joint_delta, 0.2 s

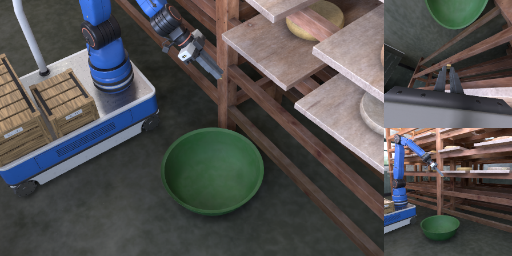R joints 82 5 120 51 24 -72, 458 -736 723, 41 -55 -73, 78 62 -3, 12. Camera -231 -1722 1859, 32 56 -77, 83 -55 -6

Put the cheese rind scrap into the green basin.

R490528522452436560498
